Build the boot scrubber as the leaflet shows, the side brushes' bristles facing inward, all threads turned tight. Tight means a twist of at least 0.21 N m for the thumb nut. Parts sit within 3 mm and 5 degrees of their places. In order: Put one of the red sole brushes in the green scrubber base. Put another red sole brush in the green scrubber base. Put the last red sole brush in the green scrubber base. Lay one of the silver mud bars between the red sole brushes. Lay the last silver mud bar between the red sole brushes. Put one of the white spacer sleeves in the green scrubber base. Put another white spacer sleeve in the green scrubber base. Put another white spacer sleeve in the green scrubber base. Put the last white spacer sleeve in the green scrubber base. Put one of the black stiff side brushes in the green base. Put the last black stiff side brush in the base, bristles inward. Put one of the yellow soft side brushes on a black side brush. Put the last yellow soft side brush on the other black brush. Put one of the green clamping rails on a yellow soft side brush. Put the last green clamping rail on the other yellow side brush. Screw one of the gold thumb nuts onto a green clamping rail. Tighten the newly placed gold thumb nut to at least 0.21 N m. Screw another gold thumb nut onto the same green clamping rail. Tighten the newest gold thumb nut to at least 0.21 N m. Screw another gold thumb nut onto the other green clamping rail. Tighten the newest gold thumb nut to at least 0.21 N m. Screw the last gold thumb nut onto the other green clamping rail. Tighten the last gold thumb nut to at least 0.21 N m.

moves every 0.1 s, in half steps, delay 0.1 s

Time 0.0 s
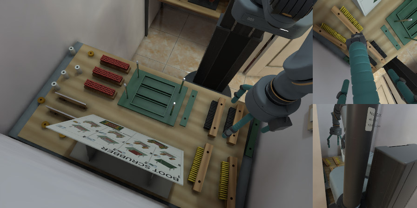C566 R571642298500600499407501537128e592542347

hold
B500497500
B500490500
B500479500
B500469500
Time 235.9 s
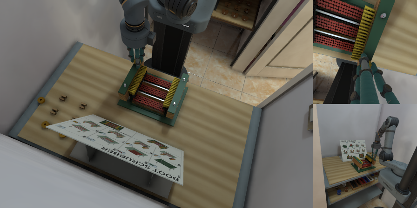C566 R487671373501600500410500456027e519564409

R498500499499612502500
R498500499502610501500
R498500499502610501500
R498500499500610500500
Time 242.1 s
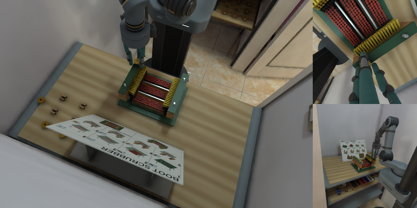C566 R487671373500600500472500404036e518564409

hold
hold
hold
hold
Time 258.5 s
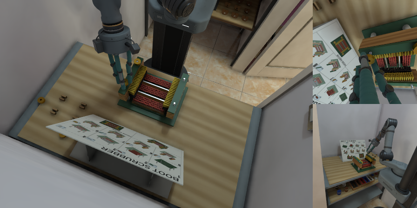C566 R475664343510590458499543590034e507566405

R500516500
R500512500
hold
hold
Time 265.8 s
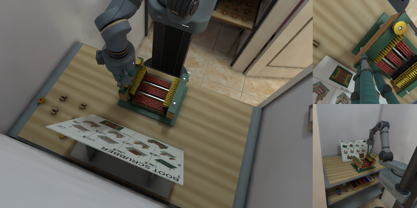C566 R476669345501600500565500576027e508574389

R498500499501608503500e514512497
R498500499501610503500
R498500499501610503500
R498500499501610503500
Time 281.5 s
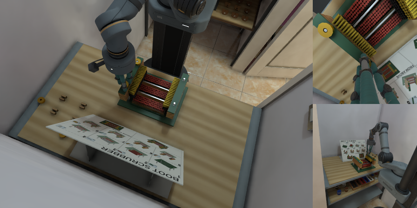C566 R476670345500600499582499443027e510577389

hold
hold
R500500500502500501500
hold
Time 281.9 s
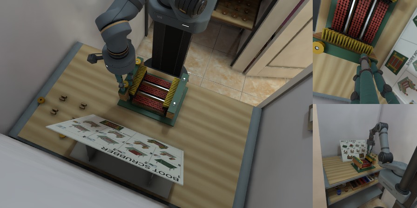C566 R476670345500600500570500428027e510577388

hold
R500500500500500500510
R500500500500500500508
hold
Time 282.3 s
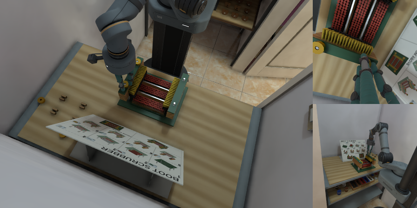C566 R476670345500600500570500428030e510577389

hold
R500500500500492500500
R500500500500456500500
R500500500500420500500
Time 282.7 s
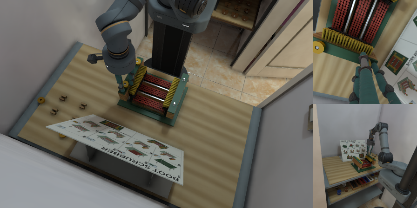C566 R476670345500600500579500439035e510577389

R500500500500402500500
R500500500501398498500e498500499
R500500500501398498500
R500500500500400500500
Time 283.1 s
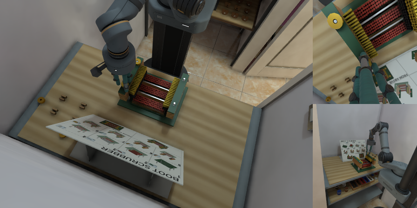C566 R476670345500600500600500501035e510576388

R500500500498398499500
R500500500499398497500
R500500500501400498500
R500500500500400500500
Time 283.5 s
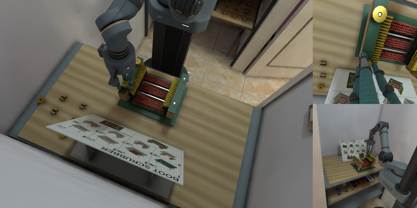C566 R476670345500600500571500571035e508574389

R500500500500398500500
R500500500501398498500
R500500500501398498500
R500500500499400497500
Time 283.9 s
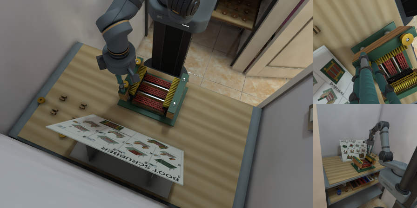C566 R476670345500600500501500600035e507573389

R500500500499400497500
R499500502501398498500
R500500500500398500500
R500500500498398499500
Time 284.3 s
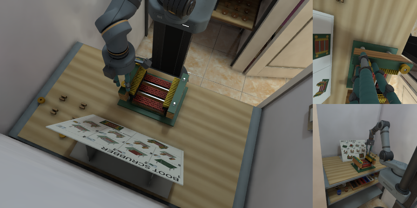C566 R476670345500600500424500565035e505572390

R500500500499400497500
R500500500501400498500
R500500500501398498500
R500500500501398498500
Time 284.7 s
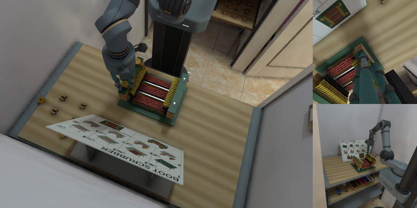C566 R476670345500600500400500493035e503571391

R500500500500400500500e496500502
R498500499500400500500
R500500500501398498500
R500500500501398498500
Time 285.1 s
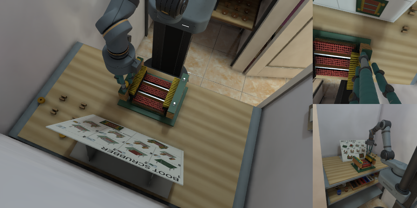C566 R476670345500600500427500432035e501571391

R500500500499400497500
R500500500498406499500
R500500500500442500500
R500500500500480500500
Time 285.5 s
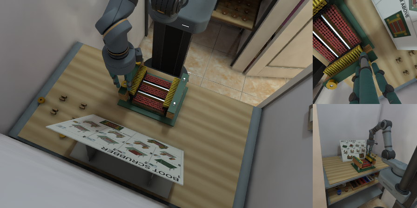C566 R476670345500600500489500401035e499570392

hold
R500500500500502500485
hold
hold
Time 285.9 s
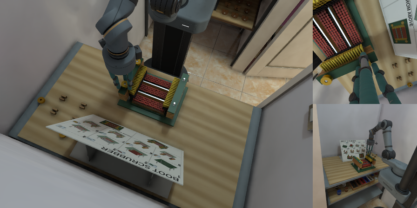C566 R475670345500600500492500400034e499570392

hold
hold
hold
R498498499500508500500
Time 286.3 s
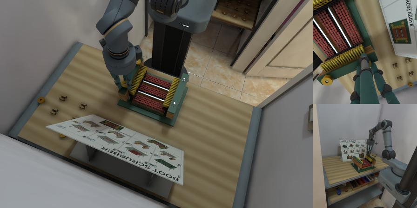C566 R476670345500600500492500400027e499570392

R498498499500546500504
R498500499500588500500
R498500499499606502500
R498500499499608502500
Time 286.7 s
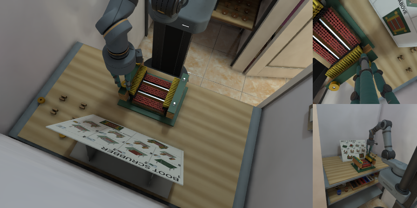C566 R476670345500600500441500419027e500570392

R498500499499610502500e517504492
R498500499499610502500
R498500499501610503500
R498500499501608503500
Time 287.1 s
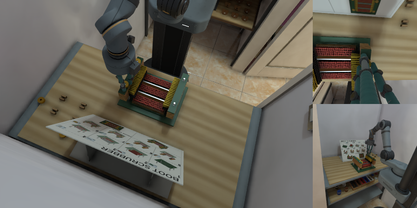C566 R476670345500600500401500490027e503571390

R497500501499608502500
R497500501499610502500
R497500501501610503500
R497500501501608503500
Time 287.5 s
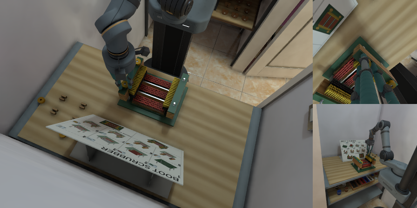C566 R476670345501600500419501559027e505572390

R497500501501608503500
R497500501501610503500
R497500501501610503500
R497500501501610503500
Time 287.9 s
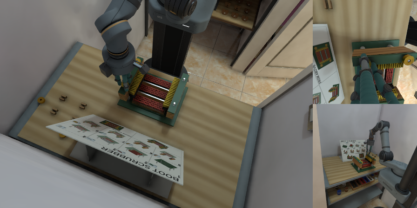C566 R476670345501600499500501600027e507573389

R497500501501608503500
R497500501502608501500
R497500501502610501500
R499500502501610503500
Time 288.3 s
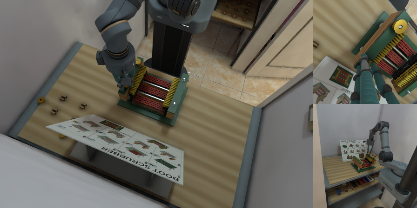C566 R476670345501600499574500567027e508574389

R499500502501608503500
R499500502502608501500
R499500502502610501500
R499500502502610501500
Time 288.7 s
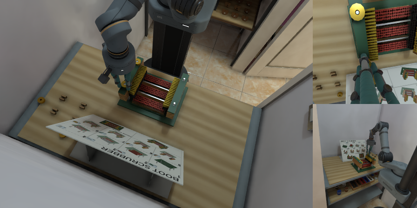C566 R476670345500600499600500490027e509576389

R499500502502608501500e509514496
R499500502502602501500
R499500502502564501500
R499500502502522501500
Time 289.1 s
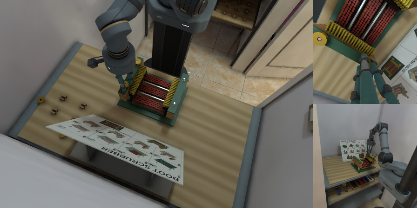C566 R476670345500600499573499431027e511578389

hold
hold
R499500502502498501510
R499500502502498501508
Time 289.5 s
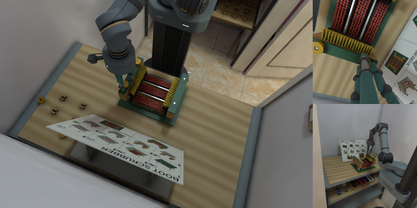C566 R476670345500600499570499428027e511578389

hold
hold
R501500498500494500500
R501500498500458500500
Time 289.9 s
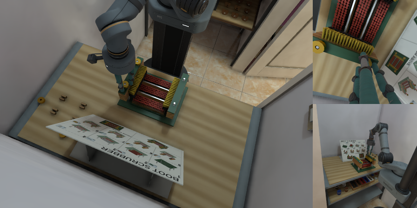C566 R475670345500600500571500430035e511578388

R501500498500418500500
R500500500501400498500
R500500500501398498500
R500500500500398500500
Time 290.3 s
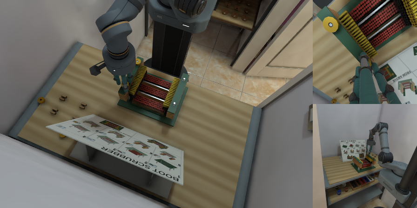C566 R475670345500600500600500501035e510576388

R500500500498398499500
R502500501499398497500
R498498499501398498500
R500500500500400500500
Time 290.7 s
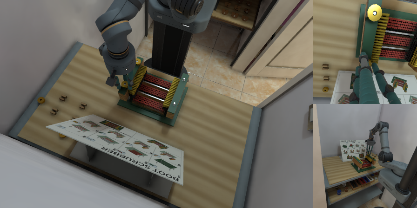C566 R475670345500600500577500564035e509575389

R500500500498400499500
R502500501499398497500
R500500500501398498500
R500500500501400498500
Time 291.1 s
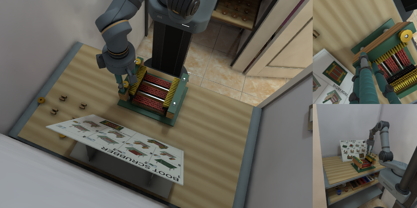C566 R476670345500600500510500600035e507573389

R500500500500398500500
R500500500500398500500
R500500500501398498500
R500500500501398498500
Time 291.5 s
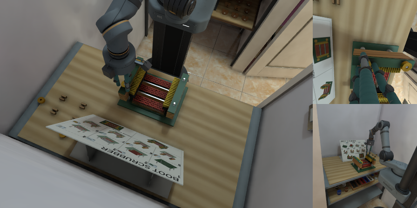C566 R476670345500600500430500571035e505572389

R498500499499400497500
R500500500499400497500e494500501
R500500500501398498500
R500500500500398500500
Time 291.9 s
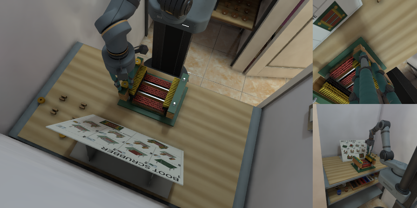C566 R476670345500600500401500511035e504572390

R500500500500400500500
R499500502501400498500
R500500500501398498500
R500500500501398498500
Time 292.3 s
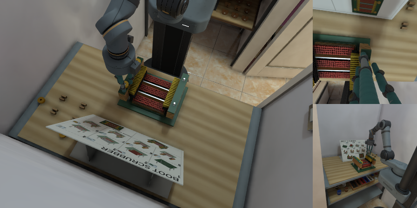C566 R476670345500600500421500438035e502571391

R500500500498406499500
R500500500498442499500
hold
hold
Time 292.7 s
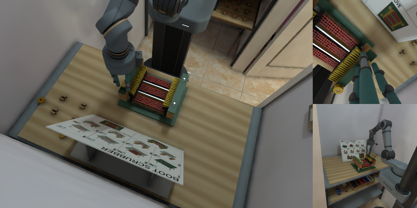C566 R475670345500600500456500410035e500570392

R501500498500500500485
R500500500
hold
hold
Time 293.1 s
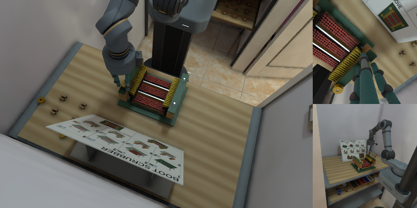C566 R476670345500600500457500410028e500570392

hold
hold
R497500501502508501500
R497500501502544501504
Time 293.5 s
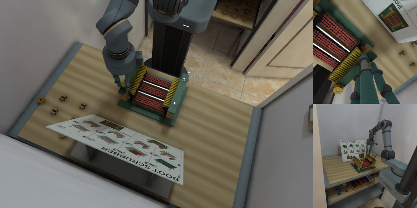C566 R476670345500600500451500413027e500570392

R499500502500584500500
R499500502500602500500
R499500502502604501500
R499500502502602501500
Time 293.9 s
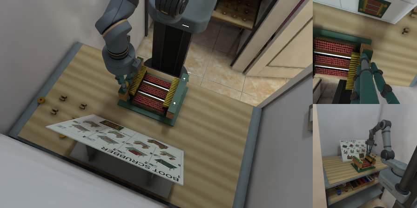C566 R476670345500600500408500462027e502571391

R499500502501604503500
R499500502501604503500
R499500502502602501500
R500500500500604500500e513508494
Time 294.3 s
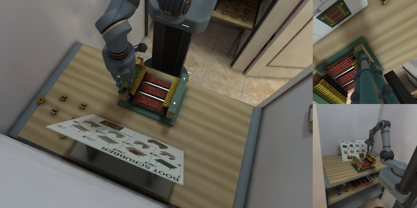C566 R476670345500600500408500538027e504572390

R500500500501604503500
R500500500501602503500
R500500500499604502500
R498500499499604502500
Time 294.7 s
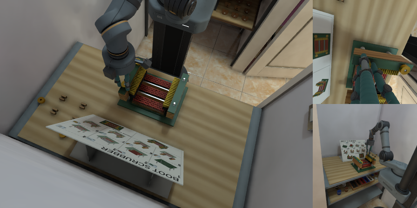C566 R476670345501600500473500596027e506573389

R498500499501602503500
R498500499501604503500
R498500499501606503500
R498500499499606502500
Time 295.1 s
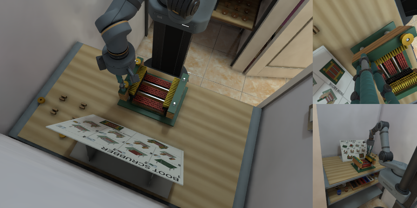C566 R476670345500600500539500592027e508574389

R498500499499608502500
R498500499501610503500
R494500501502610501500
R496500502500612500490
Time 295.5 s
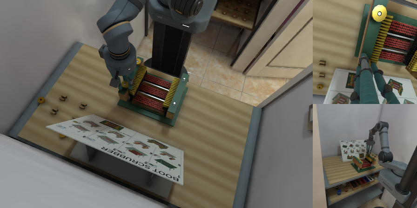C566 R475670345500600500595500530029e509575388

R502500501499612502500
R500500500501614503500
R497500498501604503500
R496500500500568500500
